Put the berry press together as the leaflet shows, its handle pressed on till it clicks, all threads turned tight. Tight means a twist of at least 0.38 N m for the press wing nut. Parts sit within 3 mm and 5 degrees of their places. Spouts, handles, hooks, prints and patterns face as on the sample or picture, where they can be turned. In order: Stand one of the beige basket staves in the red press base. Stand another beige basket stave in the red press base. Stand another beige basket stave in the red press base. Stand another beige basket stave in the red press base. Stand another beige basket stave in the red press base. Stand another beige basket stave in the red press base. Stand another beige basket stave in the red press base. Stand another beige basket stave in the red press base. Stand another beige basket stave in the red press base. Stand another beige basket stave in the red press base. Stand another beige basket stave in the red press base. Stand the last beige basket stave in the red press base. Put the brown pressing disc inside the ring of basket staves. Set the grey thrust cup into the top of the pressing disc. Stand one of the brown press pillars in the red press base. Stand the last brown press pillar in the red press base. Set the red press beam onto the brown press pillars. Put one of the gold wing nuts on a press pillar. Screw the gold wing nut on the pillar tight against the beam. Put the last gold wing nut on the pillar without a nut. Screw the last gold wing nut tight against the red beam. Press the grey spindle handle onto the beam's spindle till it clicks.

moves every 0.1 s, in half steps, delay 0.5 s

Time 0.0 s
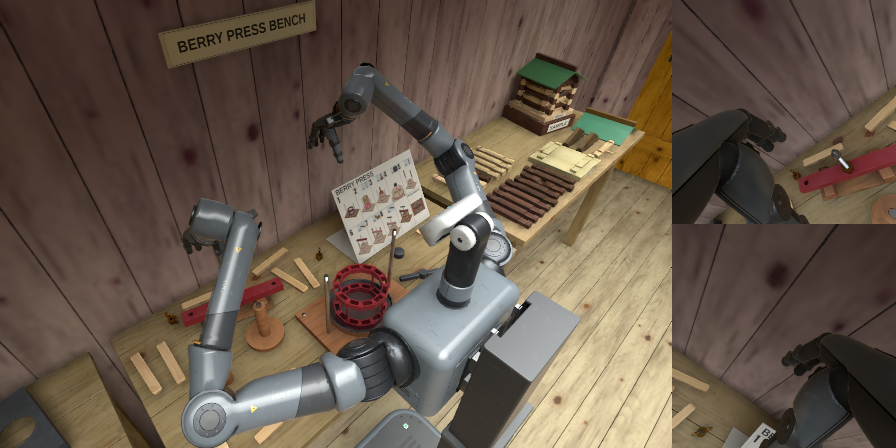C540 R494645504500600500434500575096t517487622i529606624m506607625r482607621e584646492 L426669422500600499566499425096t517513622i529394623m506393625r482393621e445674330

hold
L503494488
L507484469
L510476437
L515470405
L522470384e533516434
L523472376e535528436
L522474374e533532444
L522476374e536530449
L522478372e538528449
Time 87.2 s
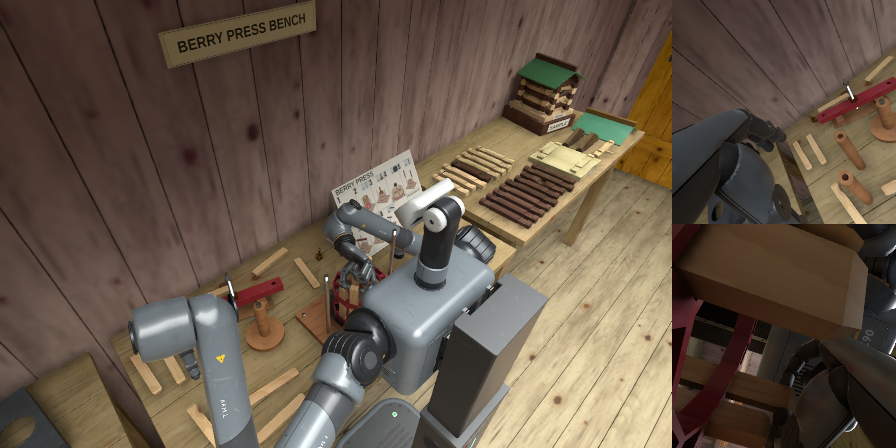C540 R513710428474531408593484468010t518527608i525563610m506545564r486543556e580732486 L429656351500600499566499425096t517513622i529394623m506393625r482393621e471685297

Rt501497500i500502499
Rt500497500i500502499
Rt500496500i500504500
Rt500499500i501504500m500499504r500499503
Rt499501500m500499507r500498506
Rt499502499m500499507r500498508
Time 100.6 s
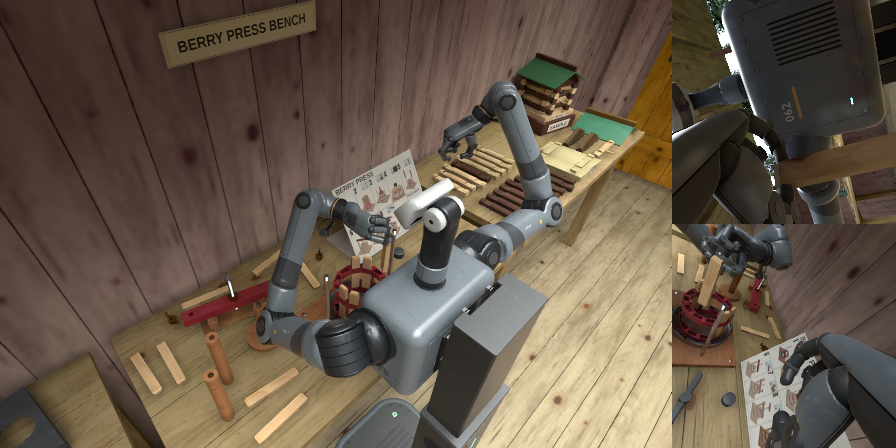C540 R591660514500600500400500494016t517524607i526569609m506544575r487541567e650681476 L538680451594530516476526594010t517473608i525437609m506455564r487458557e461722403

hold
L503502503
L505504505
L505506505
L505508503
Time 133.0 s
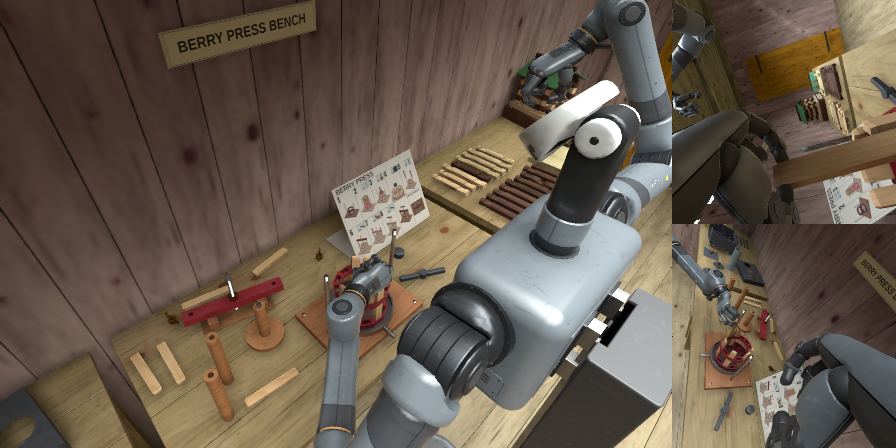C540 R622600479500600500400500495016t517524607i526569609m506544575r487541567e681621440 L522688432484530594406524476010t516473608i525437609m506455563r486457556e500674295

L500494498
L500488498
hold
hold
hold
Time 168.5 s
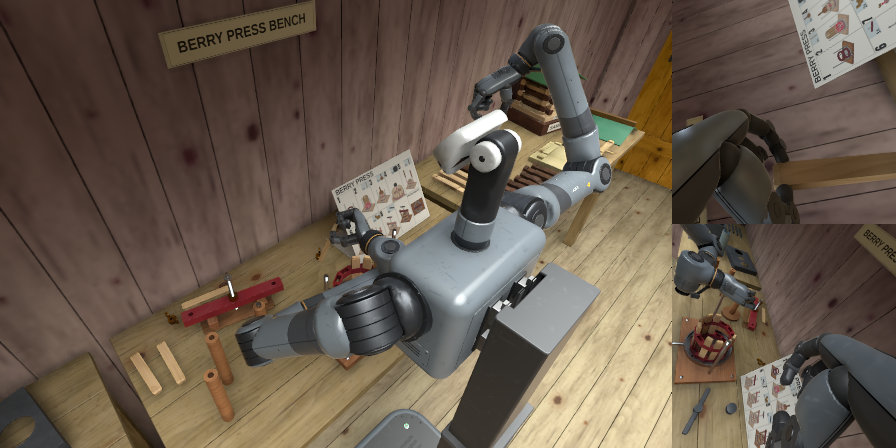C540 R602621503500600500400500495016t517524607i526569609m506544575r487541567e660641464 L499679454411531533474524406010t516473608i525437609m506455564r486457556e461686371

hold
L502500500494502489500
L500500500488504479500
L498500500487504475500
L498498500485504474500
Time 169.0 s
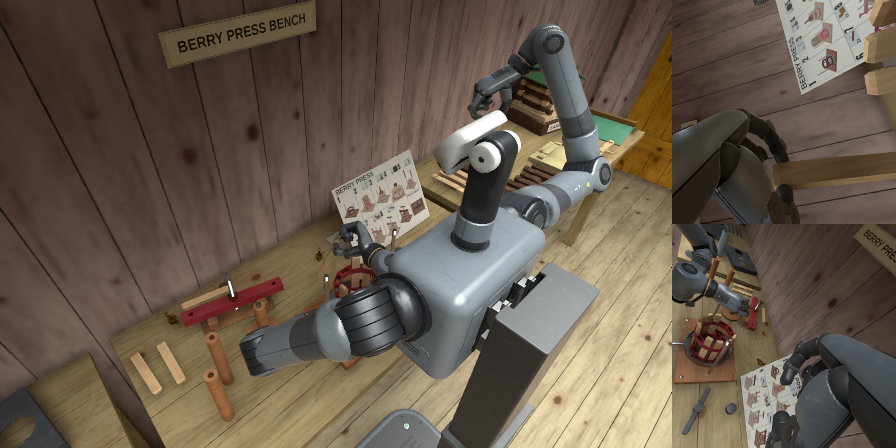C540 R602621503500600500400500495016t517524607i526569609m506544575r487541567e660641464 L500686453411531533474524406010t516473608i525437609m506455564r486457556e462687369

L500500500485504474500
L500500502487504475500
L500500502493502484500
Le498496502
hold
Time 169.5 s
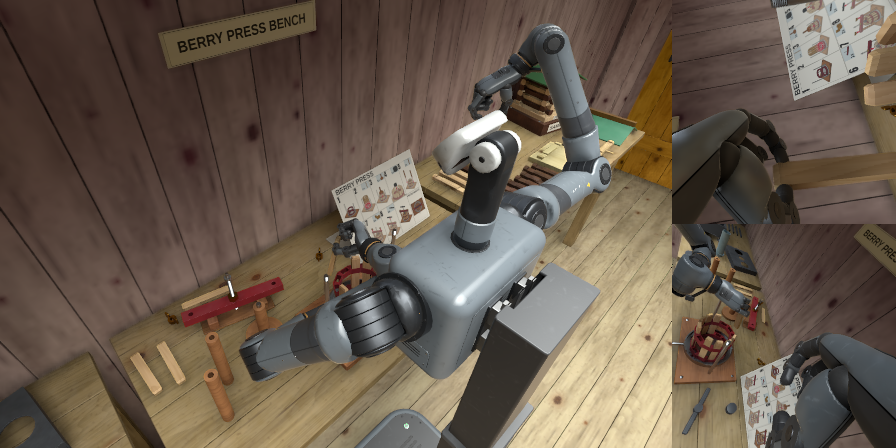C540 R602621503500600500400500495016t517524607i526569609m506544575r487541567e660641464 L500687453419549531475519405010t516473608i525437609m506455564r486457556e462688366

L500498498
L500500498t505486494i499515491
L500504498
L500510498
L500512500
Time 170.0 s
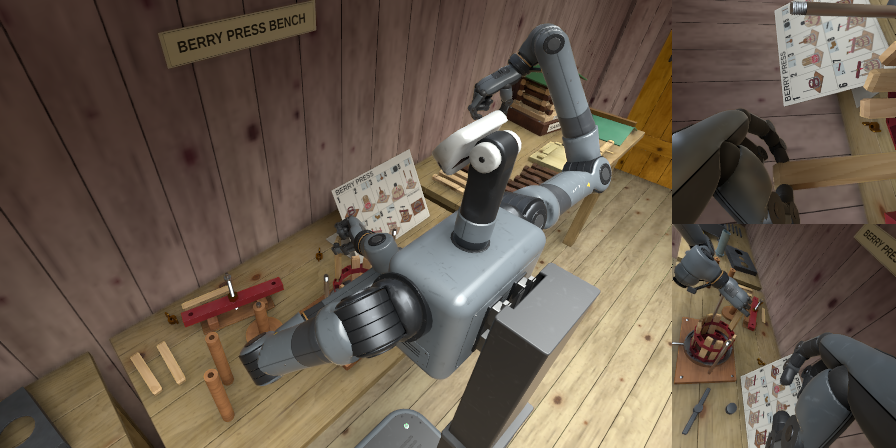C540 R602621503500600500400500495016t517524607i526569609m506544575r487541567e660641464 L500687454426560529476516404010t516473608i525437609m506455564r486457556e462688366

L498512500
L498510500
L500500500
L500498500
hold
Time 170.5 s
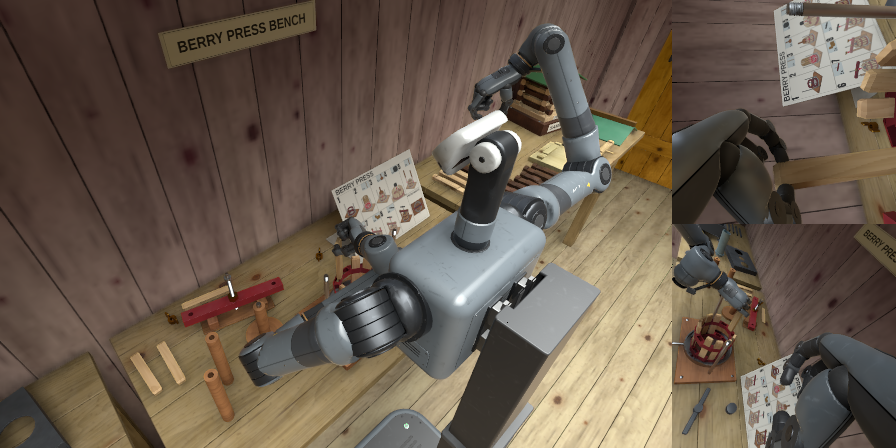C540 R602621503500600500400500495016t517524607i526569609m506544575r487541567e660641464 L500689453426560529476517404010t517473608i525437609m506455564r486457556e462689365

hold
hold
hold
L500494500
L500488500
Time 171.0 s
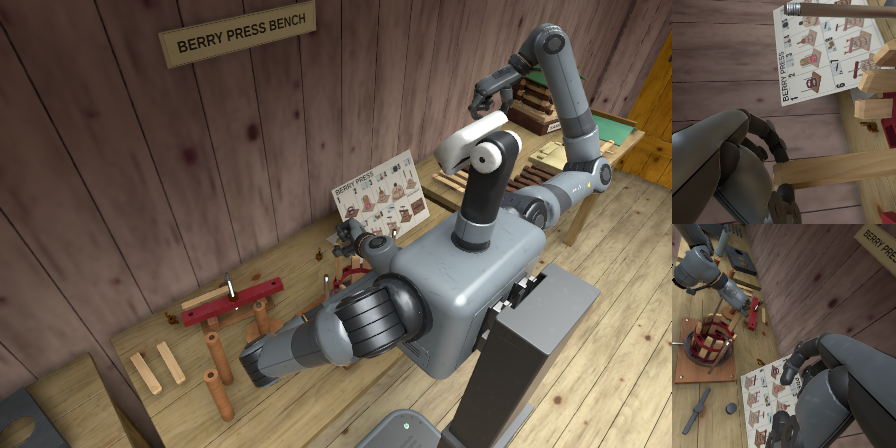C540 R602621503500600500400500495016t517524607i526569609m506544575r487541567e660641464 L500689453426560529476517404010t517473608i525437609m506455564r486457556e463689365

L500490500
hold
hold
hold
L498500498
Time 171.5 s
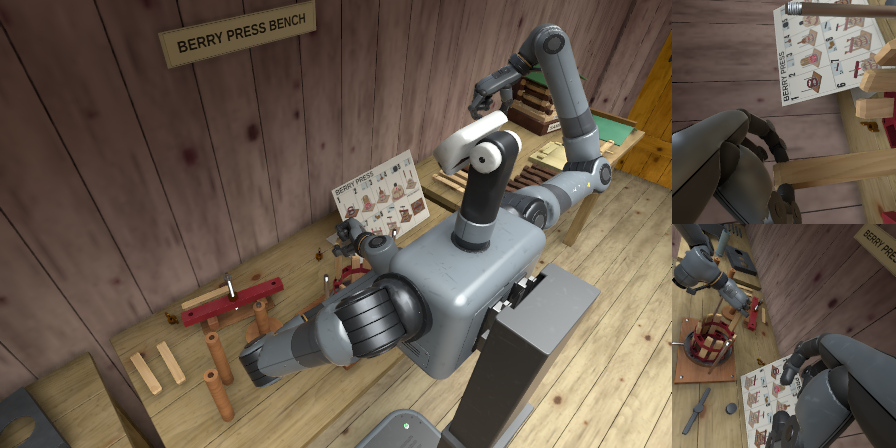C540 R602621503500600500400500495016t517524607i526569609m506544575r487541567e660641464 L500688453426560529476517404010t518473608i525437609m506455564r486457556e463689365

L497502495
L495506493
L497508493
L499508496
L500510498
L500510500
L500510500
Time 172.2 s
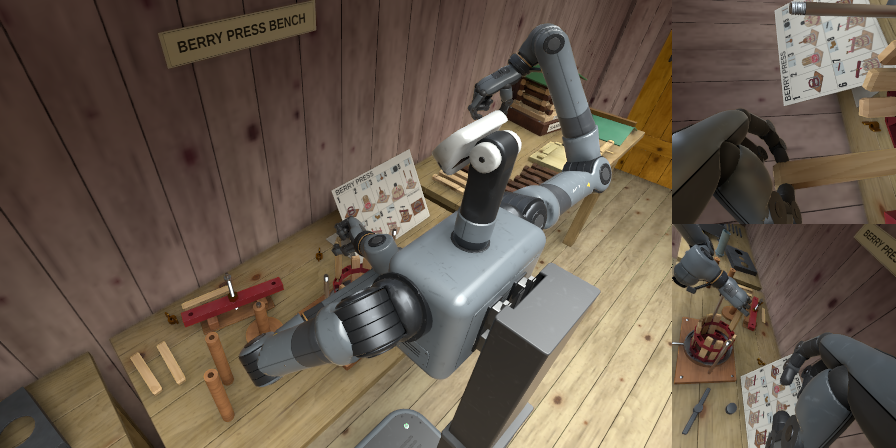C540 R602621503500600500400500495016t517524607i526569609m506544575r487541567e660641464 L500688453426560529476517404010t518473608i525437609m506455564r486457556e462689364

L500508500
hold
hold
hold
L499508504498502502500
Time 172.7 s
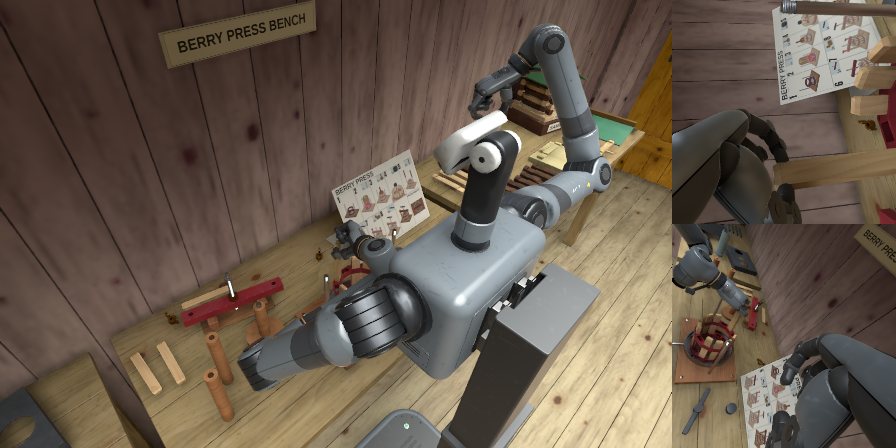C540 R602621503500600500400500495016t517524607i526569609m506544575r487541567e660641464 L500690452426560529476517404010t518473608i525437609m506455564r486457556e462689362

L500520508496504501500
L503530507496504501500
L502536502
L500542500
L500546500e499502487
L500548500e498500489
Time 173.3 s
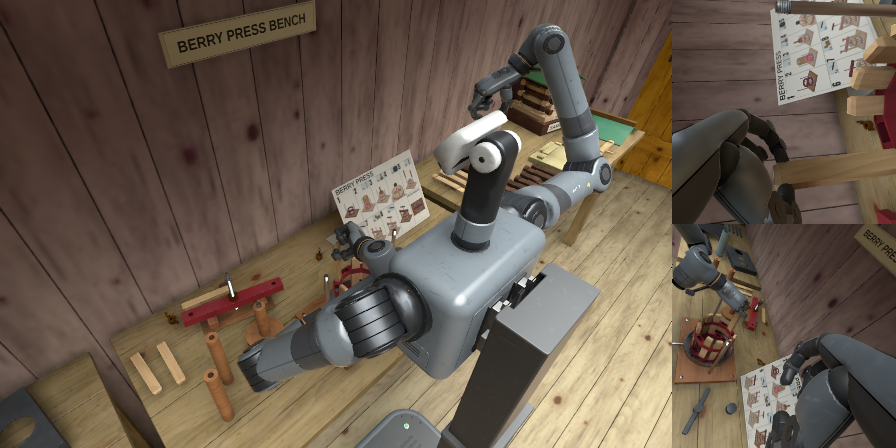C540 R602621503500600500400500495016t517524607i526569609m506544575r487541567e660641464 L500692453425560529475515404010t518473608i525437609m506455564r486457556e462689362

L500546500
L500540500
L500534500498500500500
L500524500
L500516500t502485494i499515492
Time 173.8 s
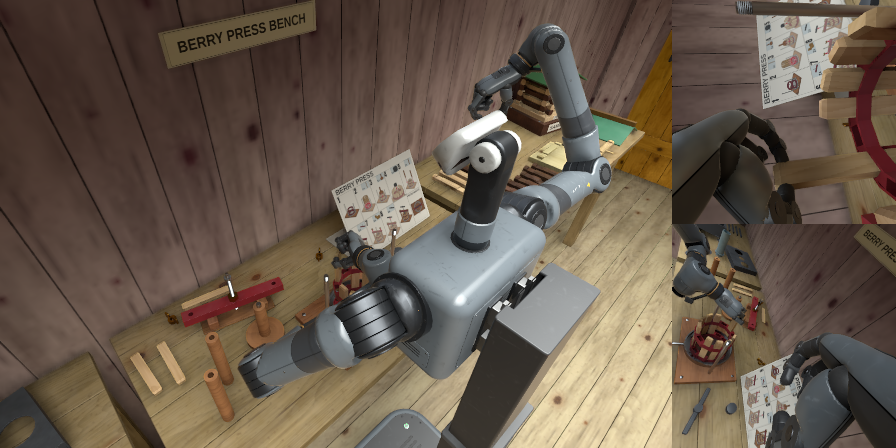C540 R602621503500600500400500495016t517524607i526569609m506544575r487541567e660641464 L500703453426560529474514405010t518473608i525437609m506455564r486457556e462690359

L500508500
hold
hold
L500504498
L500508498
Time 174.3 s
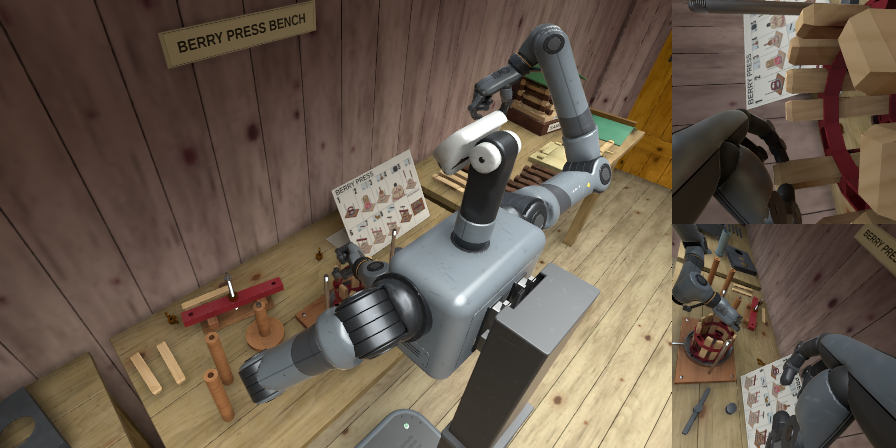C540 R602621503500600500400500495016t517524607i526569609m506544575r487541567e660641464 L500713454426560529474513404010t518473608i525437609m506455564r486457556e463691357

L500510500
L500510500t502489496i499511494
Lt501496498i500504498
Lt500501500i500499500
Lt500502500i500499500
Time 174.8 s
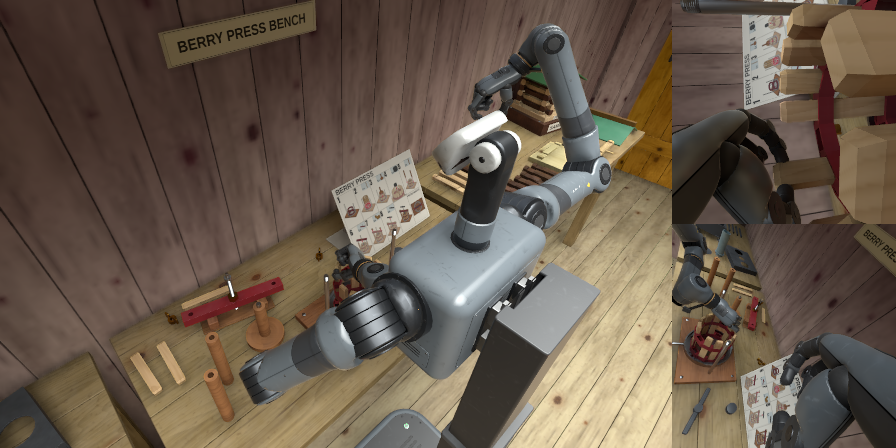C540 R602621503500600500400500495016t517524607i526569609m506544575r487541567e660641464 L500714453426561529474513404010t517473608i525437609m506455564r486457556e464691356

Lt500503500i500499500
Lt500503500i500498500
Lt500504500i500497499
Lt500502500i500496500m500501502r500501502
Lt500499500m500500506r500501505
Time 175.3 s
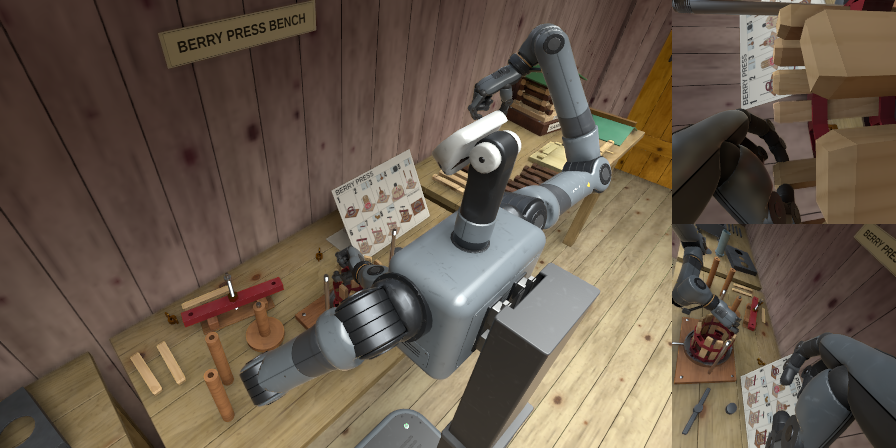C540 R602621503500600500400500495016t517524607i526569609m506544575r487541567e660641464 L500716453426561529474513404012t517474608i526435609m506455564r486457556e464691356

Li500499500m500501507r500502506
Lm500501507r500502506
Lm500500505r500501505
hold
Lm500499502r500500502
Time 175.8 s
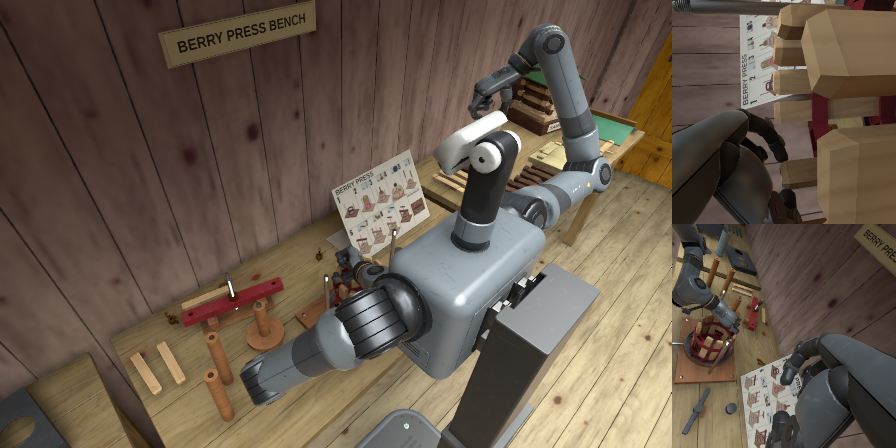C540 R602621503500600500400500495016t517524607i526569609m506544575r487541567e660641464 L500716453426560529474513404018t517478608i526431609m506456566r487458559e464691356

L500498500m500500501
L500480500m500500501
L498456500t500502500i500498500
L494438501499490496500t500504500i500496500e501496523
L485430503499478494500e510504539
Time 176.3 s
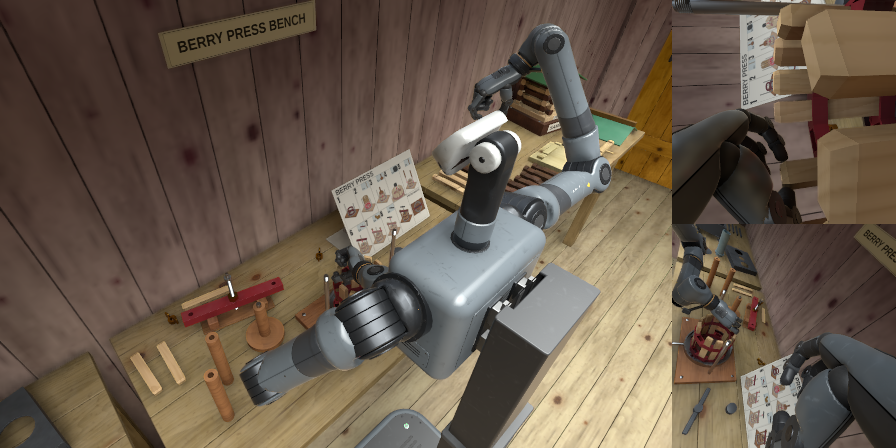C540 R602621503500600500400500495016t517524607i526569609m506544575r487541567e660641464 L500716454426560529474513404016t517476608i526431609m506456574r487460566e464691356

L467430503498468489500
L442436502497460485500
L415444497498452481500
L393452491500446480500
L381462482503442478500
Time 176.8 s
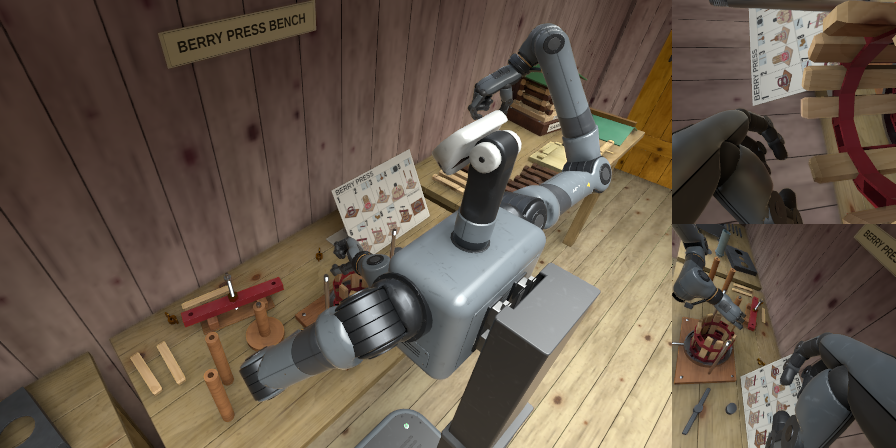C540 R602621502500600500400500495016t517524607i526569609m506544575r487541567e661641464 L498703454425563523482513403021t517479608i526428609m506456575r487460566e464691361

L377472475505440479500e497498503
L374482466507438479500e495496497
L374488460508438481500
L375494454512440482500e508508490
L376500448516440483500e530524496
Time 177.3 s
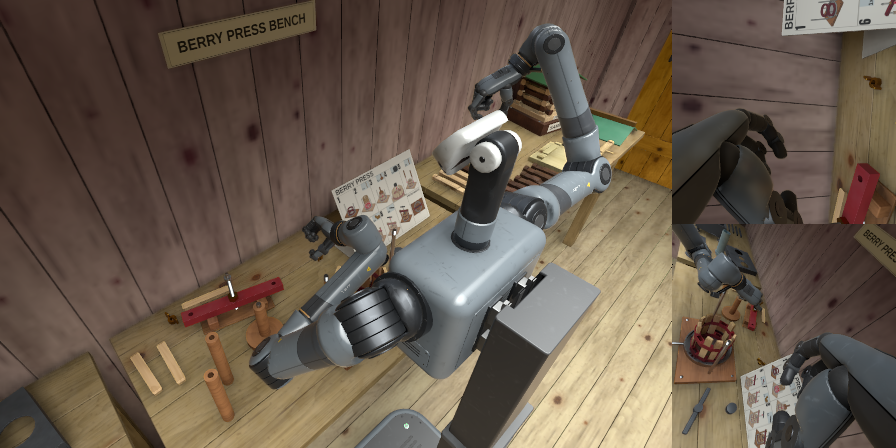C540 R602621503500600500400500495016t517524607i526569609m506544575r487541567e660641464 L475689451436576490529512405022t517480608i526427609m506456575r487460566e467693366

L380510439516438485500e531526499
L386518432517438487500e518514494
L391524429518438492500
L394530423520440494500
L399540418522440495500
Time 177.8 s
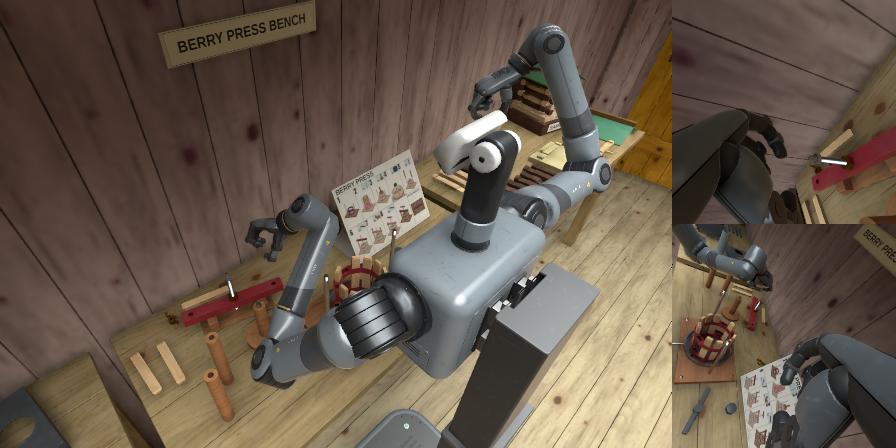C540 R602621503500600500400500495016t517524607i526569609m506544575r487541567e660641464 L442687439465588469577508437022t517480608i526427609m506456575r487460566e470695365

L406548416521438497500
L416560416522438501500
L426570418522438503500e514514472
L437584423521440507500
L447594427521440509500
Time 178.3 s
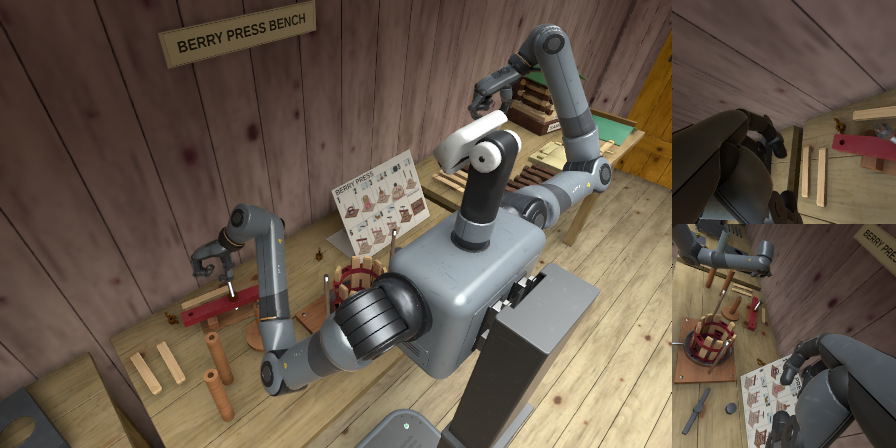C540 R602621503500600500400500495016t517524607i526569609m506544575r487541567e661641464 L414694420493596474599505490022t517480608i526427609m506456575r487460566e473698362

L460598440518444510500
L471598455516448510500
L481592467514454511500
L489582477512460511500
L495574487508470510500
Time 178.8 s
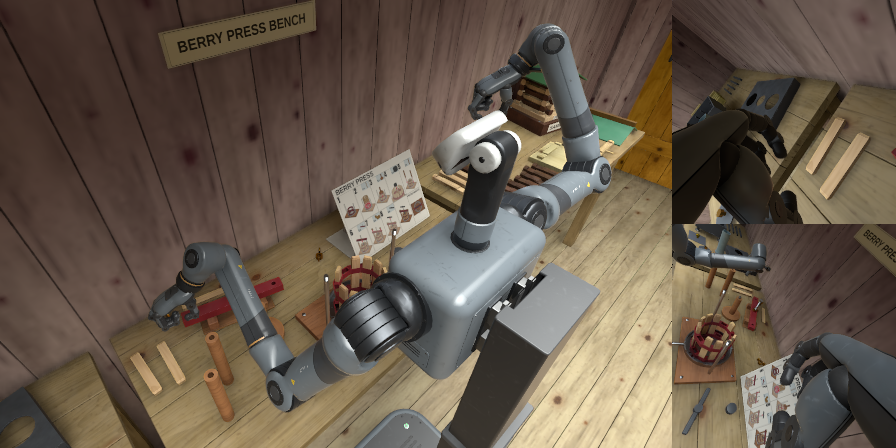C540 R602621503500600500400500495016t517524607i526569609m506544575r487541567e660641464 L396715399502600493588502547022t517480608i526427609m506456575r487460566e477702357

L498564491505480507500
L499552494503488503500
L498538498
L500522500
hold
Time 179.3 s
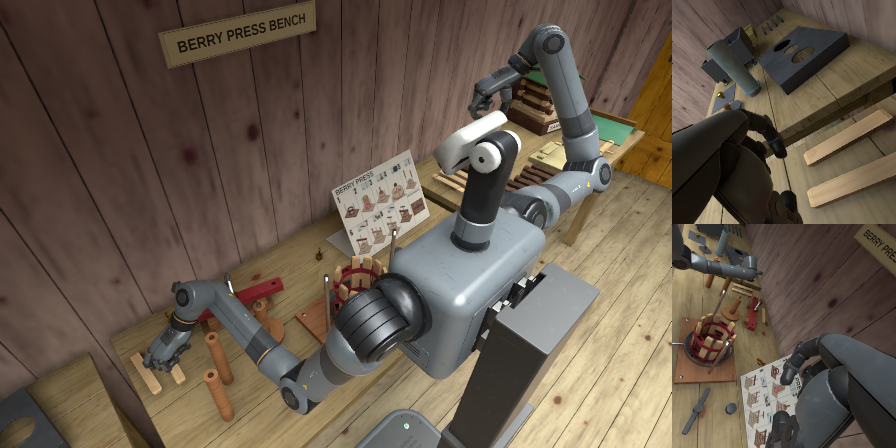C540 R602621503500600500400500495016t517524607i526569609m506544575r487541567e660641464 L391738391493600505563500578022t517480608i526427609m506456575r487460566e484705358

hold
L500500500
L500504500
L500522498e500500492
L502544498
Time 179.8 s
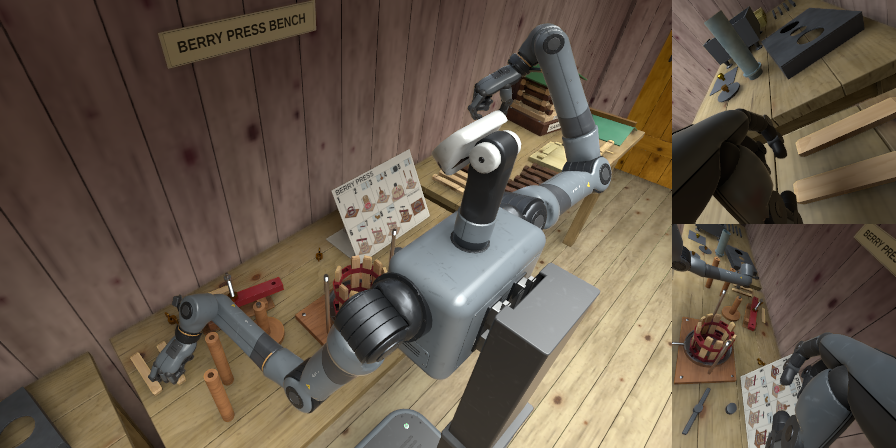C540 R602621503500600500400500495016t517524607i526569609m506544575r487541567e660641464 L390747391492599507559500581022t517480608i526427609m506456575r487460566e485705359

L502550498
L502542500500502502500
L500534500
L500530500
L500518500
hold
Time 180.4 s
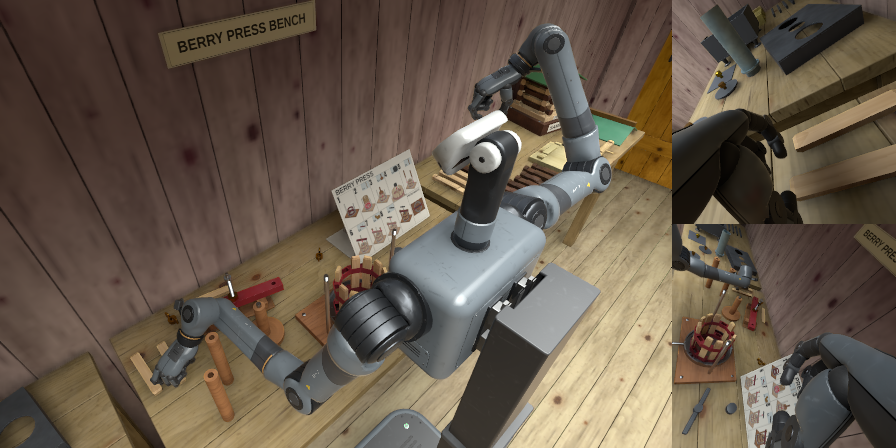C540 R602621503500600500400500495016t517524607i526569609m506544575r487541567e660641464 L391754390492599506559499581022t517480608i526427609m506456575r487460566e485706358

hold
Lt501495500i500505500
hold
Li499505500
Li500505500
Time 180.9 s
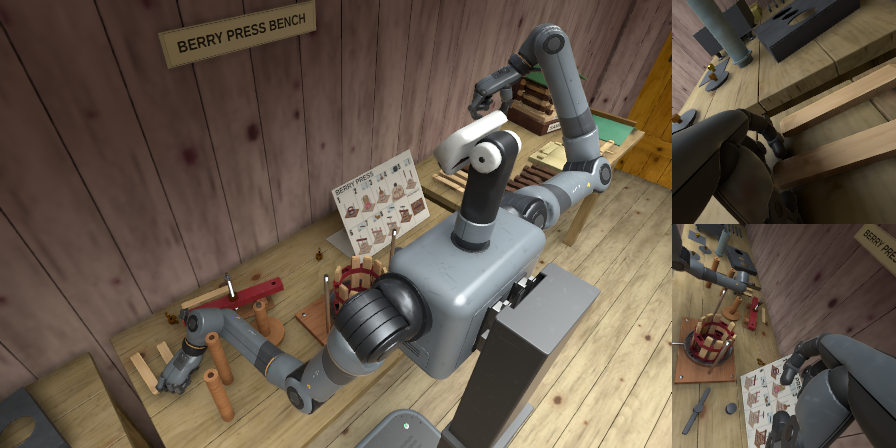C540 R602621503500600500400500495016t517524607i526569609m506544575r487541567e660641464 L391761390491599506559500580022t517480608i526427609m506456575r487460566e486706358

Lt500499500i500505500
Lt500498500i500505500
Lt500501500i500501500
Lt500496498i500505497m500500499r500499499
Lt501490496i499510495m500500497r500500497
Lt501485494i499513493
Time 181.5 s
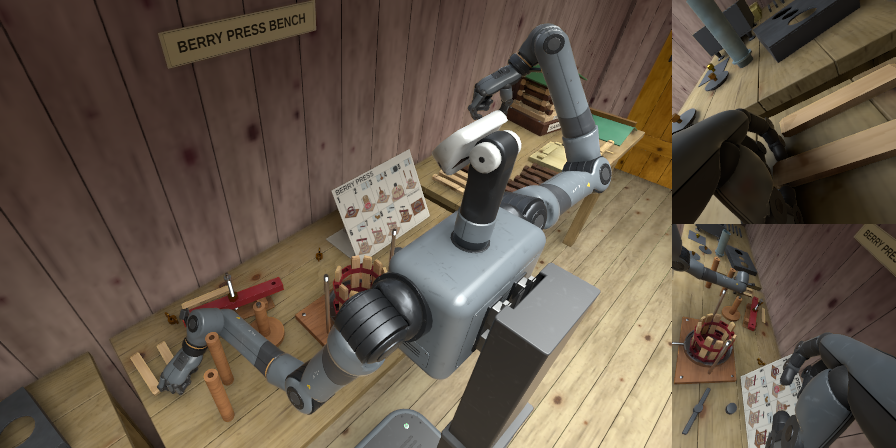C540 R602621503500600500400500495016t517524607i526569609m506544575r487541567e660641464 L391761390491599506559500580013t518475608i526435609m506456575r487460566e486706358

Lm500500497r500500497
Lt502485494i499515492m500500497r500500497
Lm500500497r500500497
Lm500500497r500500497
hold
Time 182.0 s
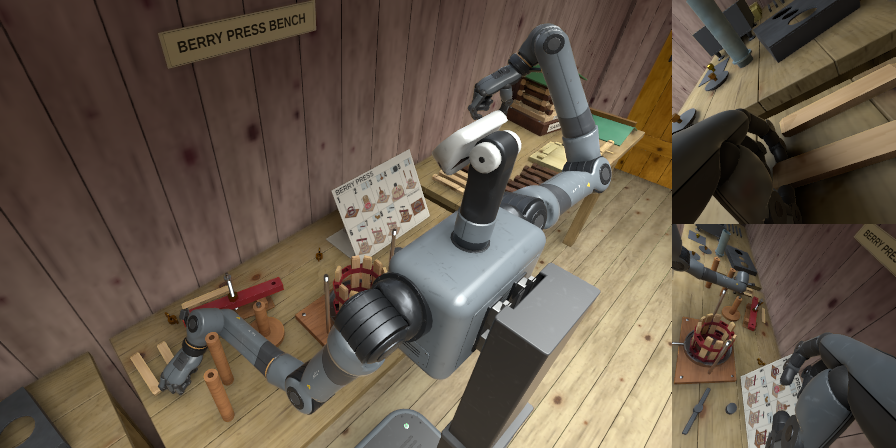C540 R602621503500600500400500495016t517524607i526569609m506544575r487541567e660641464 L391761390491599506559500580011t517474607i525437609m506456573r487460564e486706358

L500490500m500500497r500499497
L500468500
L500444502497506497500m500500497
L502426502490518492500r500499499
L503412505482528488500
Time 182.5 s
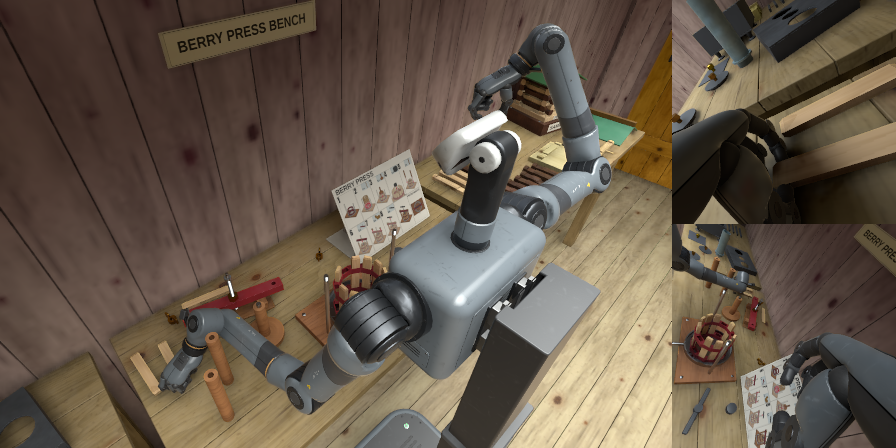C540 R602621503500600500400500495016t517524607i526569609m506544575r487541567e660641464 L391761390491599506559500580010t517473608i525437609m506456568r487460560e486706358

L505398507476536487500m500499499r500498499e472488486
L510386510472540486500
L521378515470544487500
L530378521468546489500
L541380526465546492500
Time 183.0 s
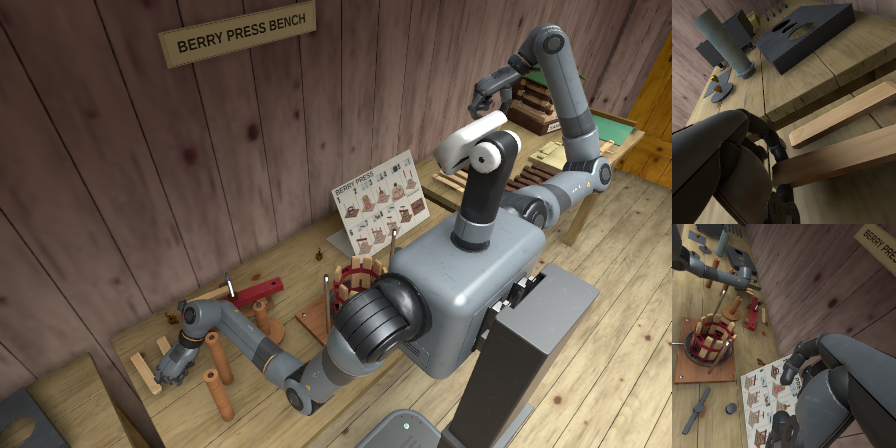C540 R602621503500600500400500495016t517524607i526569609m506544575r487541567e660641464 L391748391496600502566502575010t517473608i525437609m506456565r487458557e484705357

L552384532464546496500
L564392537466544498500e491492514
L573402539465544500500e523510544
L584412545467546503500e544520559
L595422550466546507500e548520554
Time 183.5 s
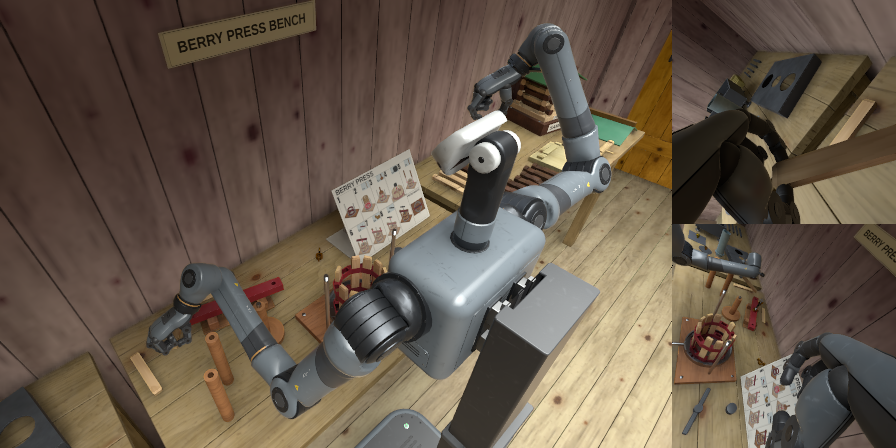C540 R602621503500600500400500495016t517524607i526569609m506544575r487541567e660641464 L397716394501597474591510541010t516473608i525437609m506455564r486457556e476701354

L603430552467544511500e542516540
L609440553466544513500e539512527
L611452553468546515500e533510518
L615462554471546518500e526508510
L618470557473544521500e519506506
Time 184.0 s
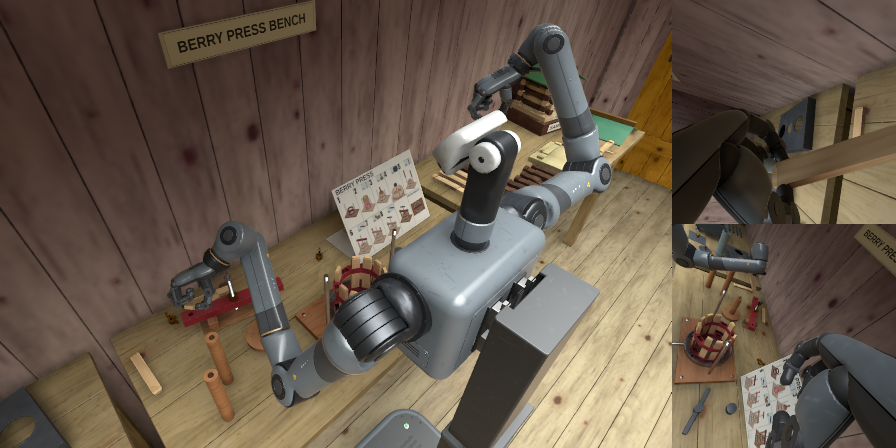C540 R602621503500600500400500495016t517524607i526569609m506544575r487541567e660641464 L416689403483584448598517495010t516473608i525437609m506455564r486457556e482703364

L618476557475544521500e519504506
L620484557476546523500e536510504
L621490555480546526500e549516501
L621496554481544529500
L614502550486542528500
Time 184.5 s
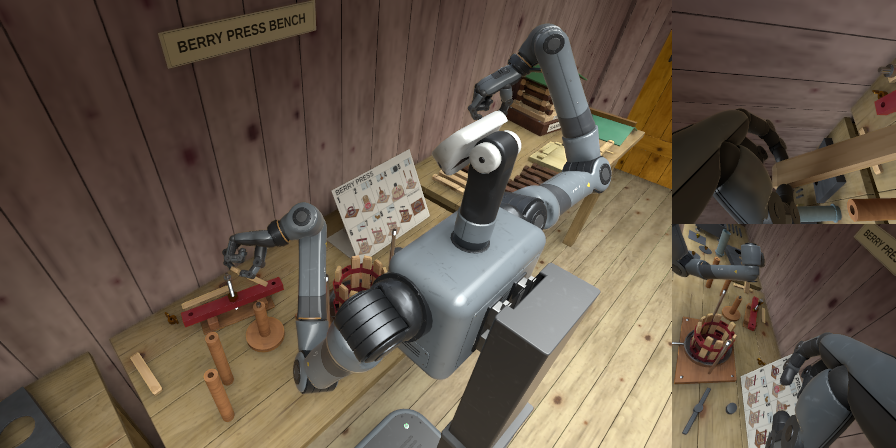C540 R602621503500600500400500495016t517524607i526569609m506544575r487541567e660641464 L445674417447561441583523449010t517473608i525437609m506455564r486457556e490706368

L602510547488540526500
L591518543491534523500
L584526539496528520500
L568538534499520514500t504486494i499516491
L542556522499510506500
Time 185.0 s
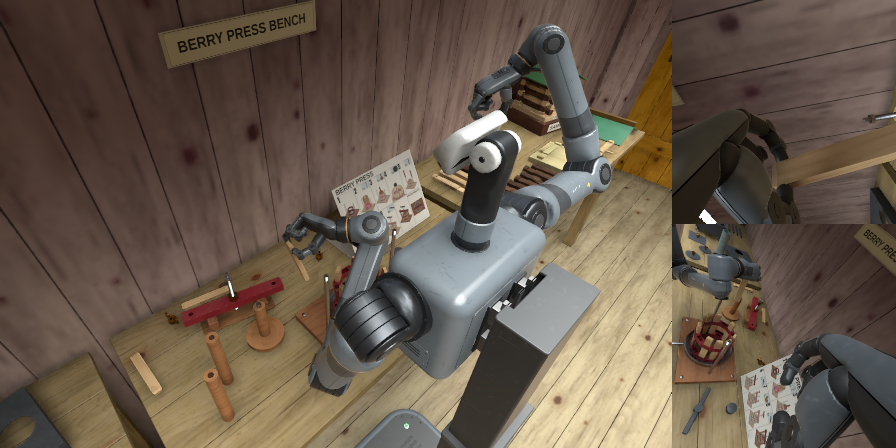C540 R602621503500600500400500495016t517524607i526569609m506544575r487541567e660641464 L476669432414533461548526416010t517473608i525437609m506455564r486457556e497708368

L518562510e500504484
L503552503
L498534502
hold
L502504500
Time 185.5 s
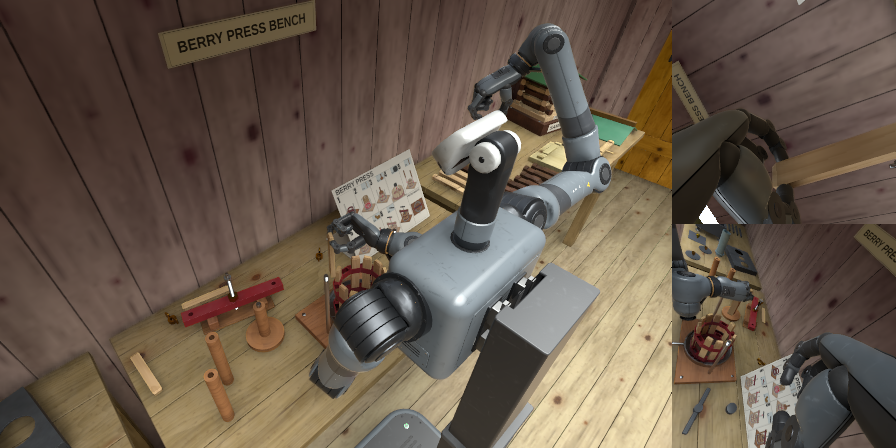C540 R602621503500600500400500495016t517524607i526569609m506544575r487541567e660641464 L498676443403515483521526406010t517473608i525437609m506455564r486457556e499709367

L502500500
hold
L498500498
L499502494
L500506490
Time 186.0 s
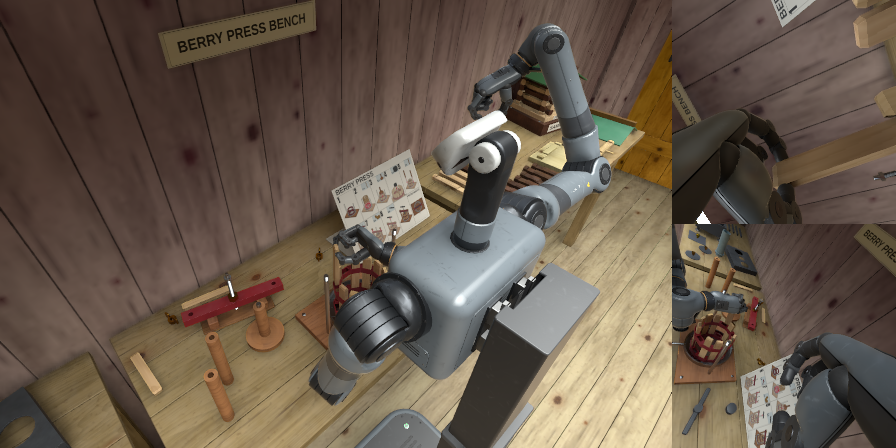C540 R602621503500600500400500495016t517524607i526569609m506544575r487541567e660641464 L499685444403515483520526406010t518473608i525437609m506455564r486457556e498709365

L503506488e507504485
L502506490e515506481
L502506492e516506481
L501508494e512504484
L498510498e505502489
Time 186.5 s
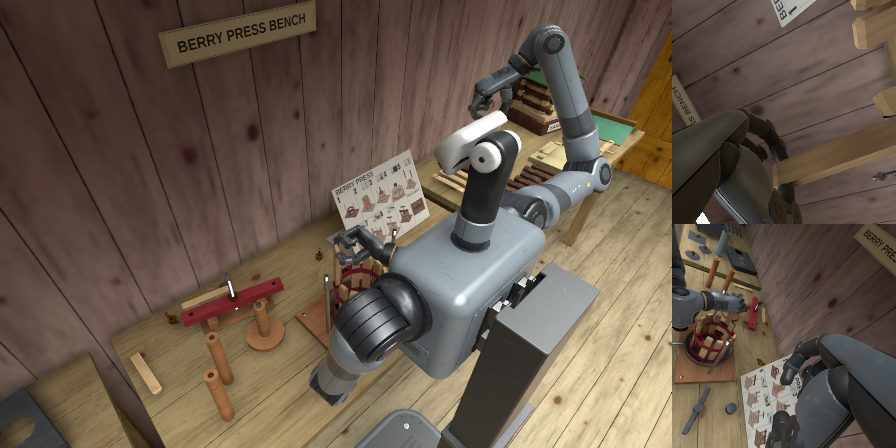C540 R602621503500600500400500495016t517524607i526569609m506544575r487541567e660641464 L499686443403515484520526406010t518473608i525437609m506455564r486457556e498709363

L498512500
L500512500
L500510500
hold
hold
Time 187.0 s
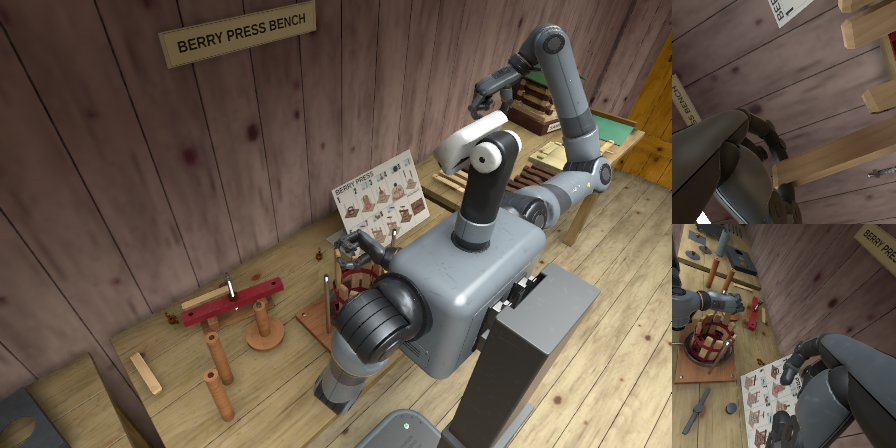C540 R602621503500600500400500495016t517524607i526569609m506544575r487541567e660641464 L499688441403515484520526406010t518473608i525437609m506455564r486457556e501711359

hold
L499506506494502499500
L499516512490502498500
L499526512493502496500
L498532508496502491500
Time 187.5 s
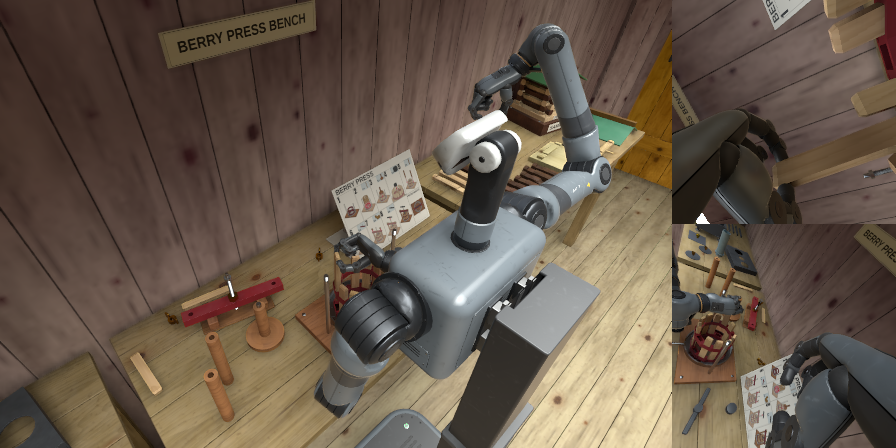C540 R602621503500600500400500495016t517524607i526569609m506544575r487541567e660641464 L499690441403515484520526406010t518473608i525437609m506455564r486457556e501711358

L498540502499502487500
L500546500501500486500
L500546500503500484500
L500546500503500484500
L500542500502500490500
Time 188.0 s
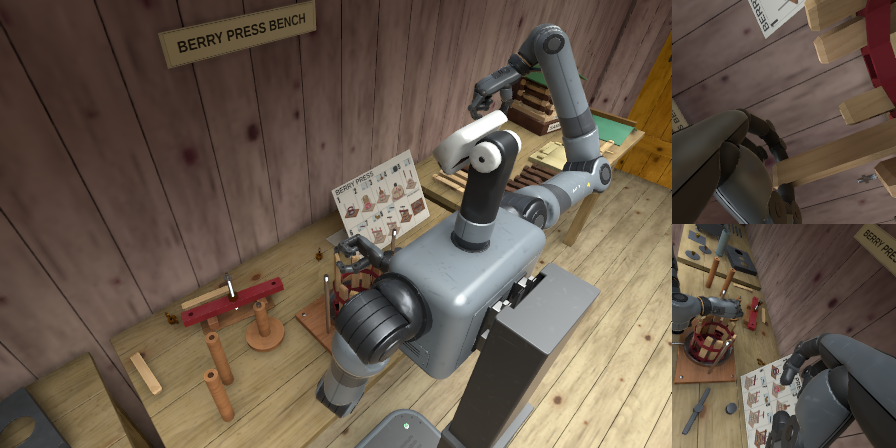C540 R602621503500600500400500495016t517524607i526569609m506544575r487541567e660641464 L499695443403518484519520404010t518473608i525437609m506455564r486457556e502711358

L500534500
L500520500500500498500
hold
L500500500
hold
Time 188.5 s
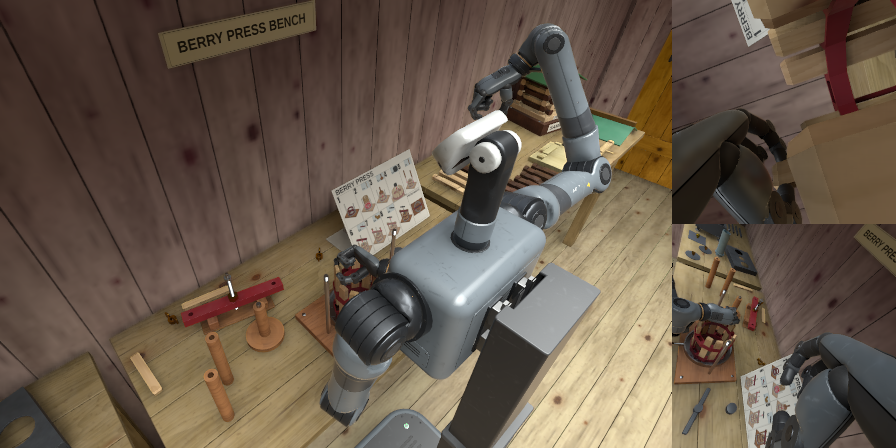C540 R602621503500600500400500495016t517524607i526569609m506544575r487541567e660641464 L499708443406530484522519404010t518473608i525437609m506455564r486457556e504712354

Lt502489496i499512494
Lt501496499i500504498
Lt500501500i500499500
Lt500502500i500499500
Lt500502500i500498500
Lt500503500i500498500
Lt500504500i500497499
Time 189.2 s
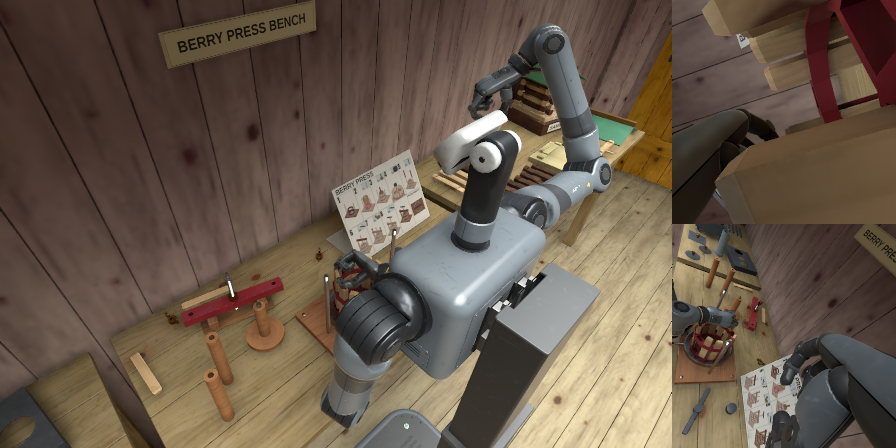C540 R602621503500600500400500495016t517524607i526569609m506544575r487541567e660641464 L499711443406530484522519404011t518473608i525437609m506455564r486457556e505712353

Lt500502500i500497500m500501502r500501502
Lt500499500m500501505r500502506
Li500499500m500500506r500503506
Lm500500506r500502506
Lm500500506r500501505
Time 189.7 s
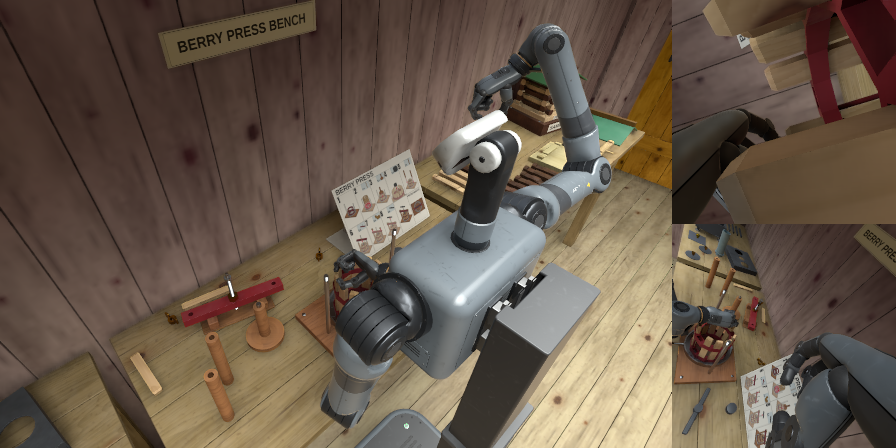C540 R602621503500600500400500495016t517524607i526569609m506544575r487541567e660641464 L499711443406530484522519404016t518477608i526433609m506455564r486457556e505712353

hold
hold
Lm500500501
hold
hold
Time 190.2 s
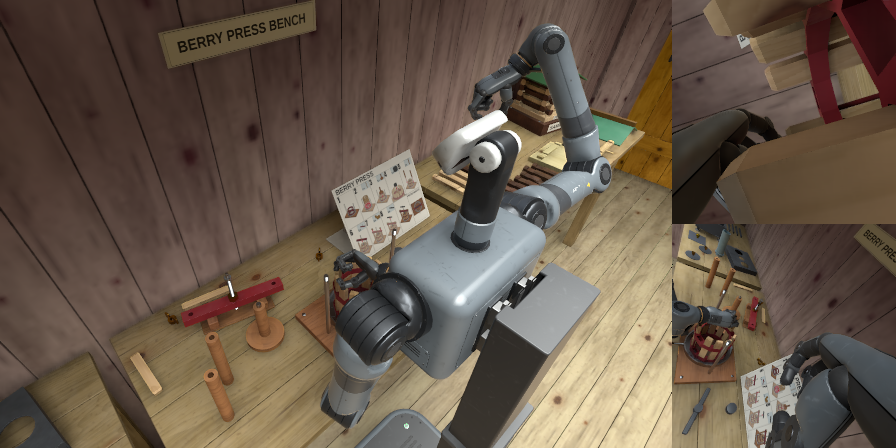C540 R602621503500600500400500495016t517524607i526569609m506544575r487541567e660641464 L499711443406530484522519404016t518476608i526431609m506456572r487460565e505712353

L500484500
L500462498
L500464498
L500484500
hold
L498500500
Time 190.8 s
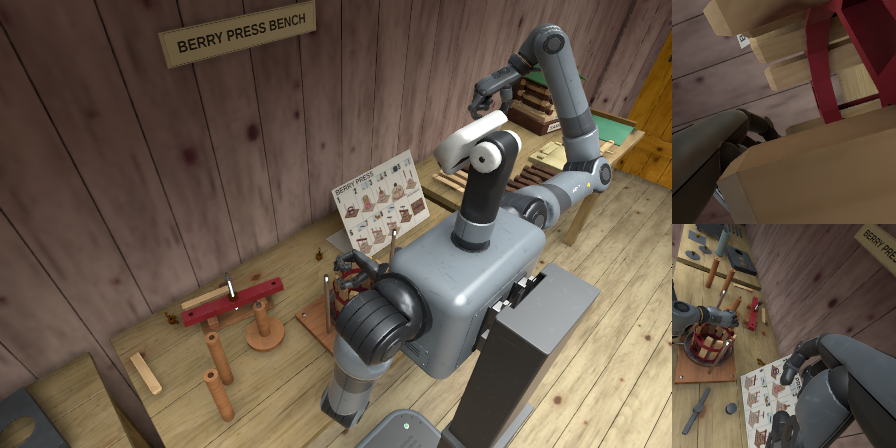C540 R602621503500600500400500495016t517524607i526569609m506544575r487541567e660641464 L499709443406530484522519404016t518476608i526431609m506456575r487460566e505712353

hold
Lt506497502i500494503m500500503r500500501
Lt529482502i502474508m500497521r500501510
Lt545462493i505448502m500462548r500486538
Lt541446478i506443489m500409534r496441551
Lt515442467i505457480m500402504r491401520
Lt494457472i502481488
